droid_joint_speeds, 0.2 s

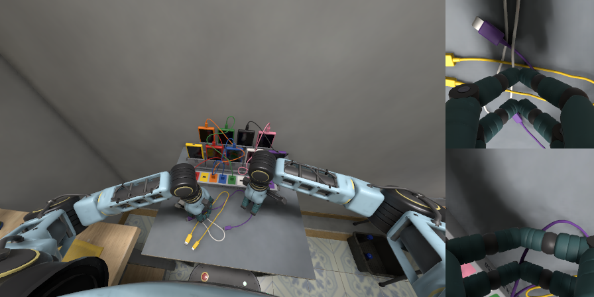R joints 60 32 -82 113 65 -97 -72, 364 -82 69, -5 -7 -100, -87 49 1, 0, tips 19 -4 106, 19 5 107, -19 6 109, -19 -5 108. L joints 31 45 -60 131 52 -93 -128, 315 104 60, 1 -15 -99, 95 -31 5, 0, tips 19 6 131, 19 -7 131, -19 -8 131, -19 5 131. Torso joints 743. Base. Camera 132 10 621, 66 8 -75, 13 -99 0

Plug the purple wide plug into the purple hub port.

[0.00, 0.00, 0.00, 0.00, 0.00, 0.00, 0.00, 1.00, 0.000, 0.000, 0.000, 0.000, 0.000, 0.000, 0.000, 0.000, 0.000, 0.000, 0.000, 0.000, 0.04, -0.15, -0.37, -0.09, -0.30, -0.13, -0.09, 1.00, 0.000, 0.000, 0.000, 0.000, -0.007, -0.002, 0.000, 0.000, 0.000, 0.000, 0.000, 0.000, 0.000, 0.000, 0.000, 0.00]
